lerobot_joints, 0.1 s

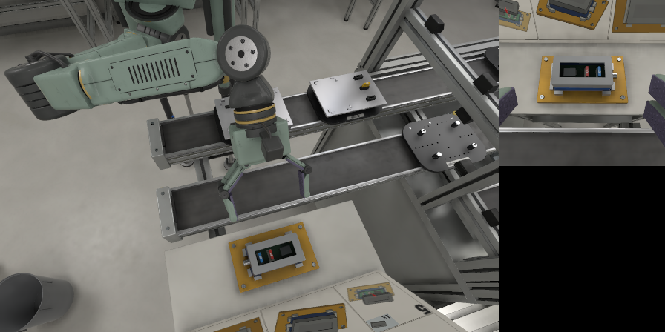R joints 21 111 -65 108 -103 90 69, 702 318 138, 65 25 -72, 36 -93 -1, 120. Torso joints 618. Base. Camera 834 279 568, -43 -1 -90, -9 100 4
{"j1.pos": 21.0, "j2.pos": 111.2, "j3.pos": -65.5, "j4.pos": 108.1, "j5.pos": -103.5, "j6.pos": 90.2, "j7.pos": 69.1, "grip.pos": 100, "t1.pos": 618.5, "forward.pos": 0.0, "left.pos": 0.0, "turn_left.pos": 0.0}

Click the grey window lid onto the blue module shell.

{"j1.pos": 21.8, "j2.pos": 111.9, "j3.pos": -64.1, "j4.pos": 109.8, "j5.pos": -102.7, "j6.pos": 91.0, "j7.pos": 70.1, "grip.pos": 100, "t1.pos": 618.4, "forward.pos": 0.0, "left.pos": 0.0, "turn_left.pos": 0.0}
